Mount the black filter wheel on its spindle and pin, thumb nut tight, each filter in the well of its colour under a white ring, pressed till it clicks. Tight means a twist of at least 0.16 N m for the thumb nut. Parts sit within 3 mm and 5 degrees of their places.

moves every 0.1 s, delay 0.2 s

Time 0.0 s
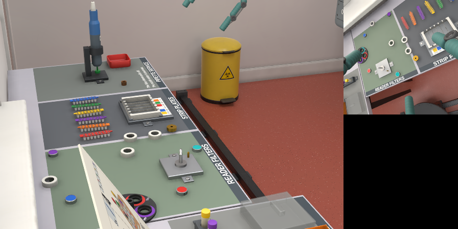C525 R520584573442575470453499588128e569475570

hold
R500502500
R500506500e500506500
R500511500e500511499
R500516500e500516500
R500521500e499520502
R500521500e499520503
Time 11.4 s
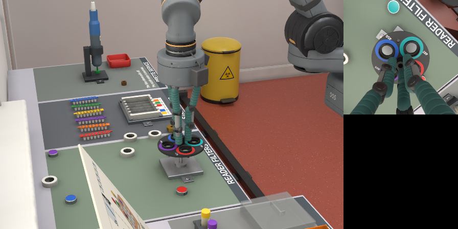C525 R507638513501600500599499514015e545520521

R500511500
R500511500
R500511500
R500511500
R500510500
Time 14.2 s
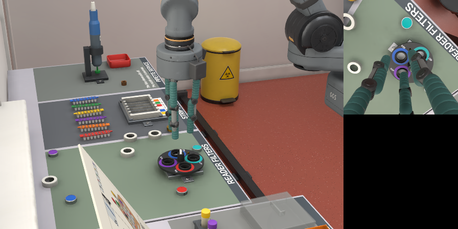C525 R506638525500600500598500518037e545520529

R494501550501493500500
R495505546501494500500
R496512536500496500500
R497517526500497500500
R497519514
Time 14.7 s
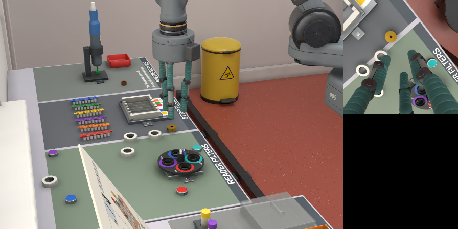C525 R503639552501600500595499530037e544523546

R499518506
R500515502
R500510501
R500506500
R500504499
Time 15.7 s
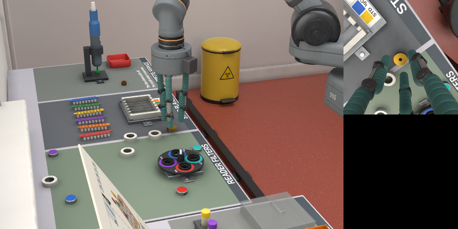C525 R503650560501600500595499533037e537529552

R500510501
R500509500
R500506500
R499504500
hold
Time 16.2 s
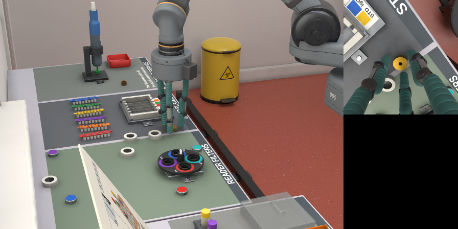C525 R503654560501600500595499532037e535531553

hold
R500500500500500500484
hold
hold
hold
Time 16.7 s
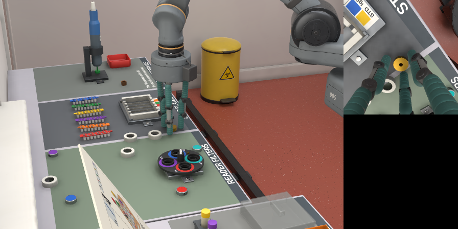C525 R502655560501600500595499533034e534532553

hold
hold
R500500500500500500495
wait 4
R501492496500498500500
R502483491500495500500
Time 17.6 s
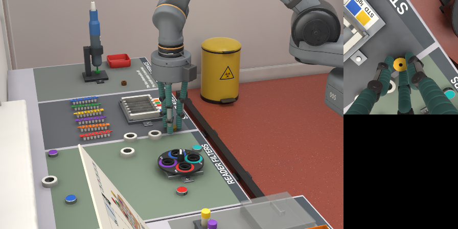C525 R502655560501600500595499533025e534532553

R503480477500487500500
R504482462500477500500
R505485453500467500500
R506488450500461499500
R506489450500459499500
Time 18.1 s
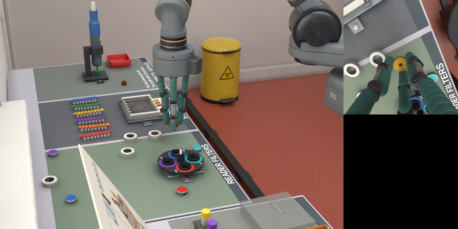C525 R504647548500600500583500556025e539526546

R506489452499461499500
R506490458499468500500
R504492465499475500500
R503495472499482500500
R502497478499488500500
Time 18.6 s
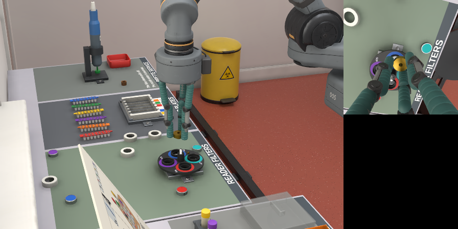C525 R506641523500600501528499596025e544522531

R502498484500492500500
R501500489500496500500
R501502493
R500503497
hold
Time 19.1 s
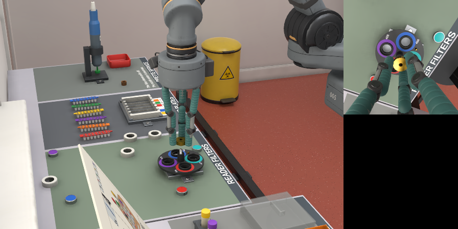C525 R507640513500600501511499599025e545522525

R500501500500499500500
hold
hold
R500503501
R500506501
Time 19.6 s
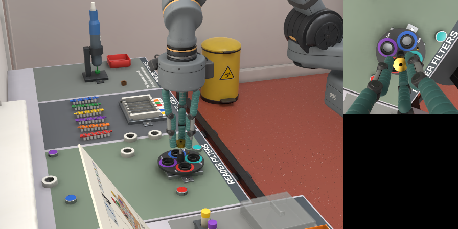C525 R507641513500600500510500600025e544522524

R500507500
R500506500
R500505500
R500503500
hold
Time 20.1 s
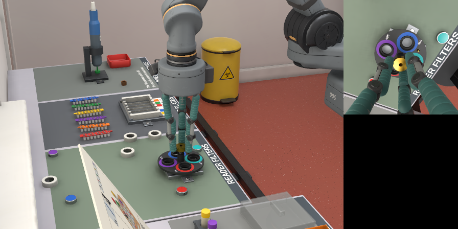C525 R507644513500600500510500600025e543523524

hold
R500501500500511500500
R500501500500525500500
R500501500500540500500
R500501500500552500500
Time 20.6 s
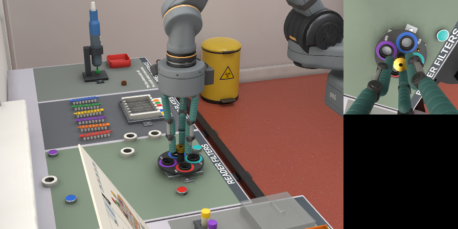C525 R507644513500600500521500598025e542524523

R500502500500557500500
R500502501500558500500
R500502501500557500500
R500501501500558500500
R500502501500558500500
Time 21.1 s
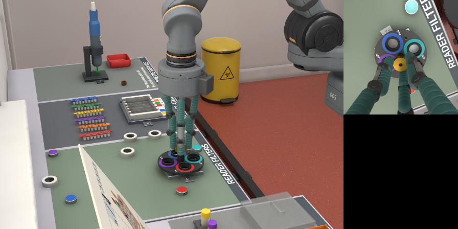C525 R507644513500600500593500538025e542523521

R500502501500558500500
R500502501500557500500
R500502501500558500500
R500502501500558500500
R500502501500558500500
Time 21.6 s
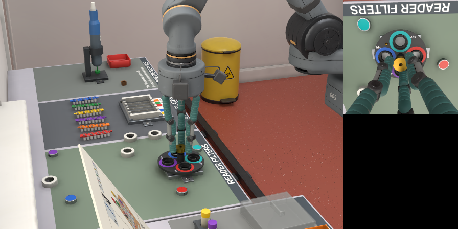C525 R507644513500600500578500437025e541523519

R500502501500558500500
R500502501500558500500
R500502501500558500500
R500502501500557500500
R500502501500558500500
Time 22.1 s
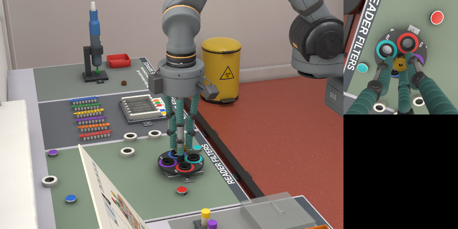C525 R507644513501600500482500402025e541522516

R500501501500558500500
R500501501500558500500
R500501501500558500500
R500501501501557500500
R500502501501557500500
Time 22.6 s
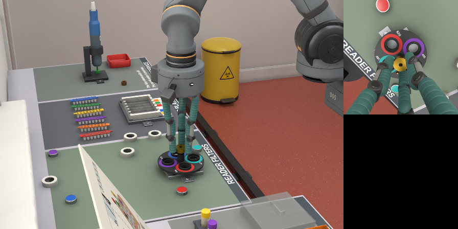C525 R507644513501600500409501459025e542523513

R500502501500557500500
R500501501500558500500
R500501501501558500500
R500501501500558500500
R499501501500558500500
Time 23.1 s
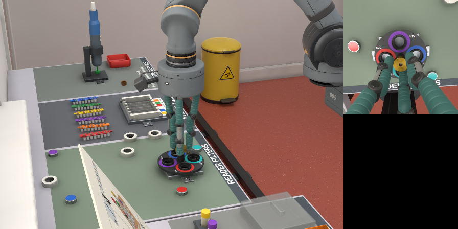C525 R507644513501600500427500569025e543524511

R499501501501555500500
R499501501501539500500
R499501501500523500500
R499501501500515500500
R499501501500513500500
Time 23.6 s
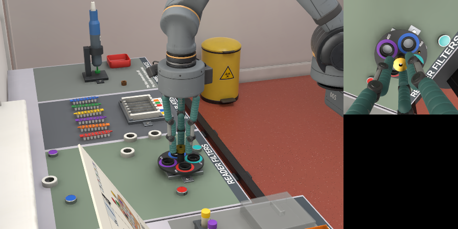C525 R507644513501600500508500600025e544525508

R499501501501509500500
hold
hold
hold
R499500501500500500500
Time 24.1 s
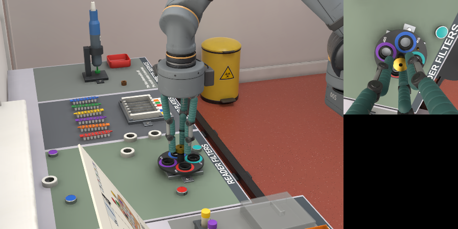C525 R507644513501600500524500597025e547528505

hold
hold
hold
R500500500500500500500
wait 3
R500500500500500500510
R500500500500500500508
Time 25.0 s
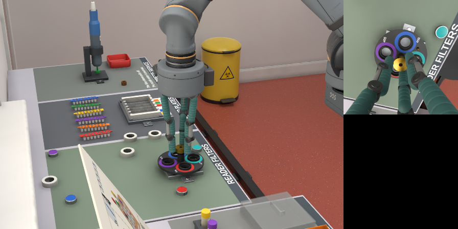C525 R507644513501600500524500597025e547528505

hold
hold
R500500500500498500500
R500501501500487501500
R499502501500475501500
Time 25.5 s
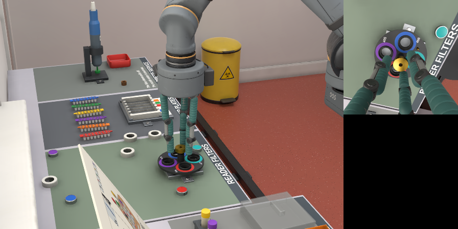C525 R507644513501600500524500597033e547528505

R499501501500461500500
R500501500500449499500
R500500500500443500500
R500500500500443500500
R501500500500444500500
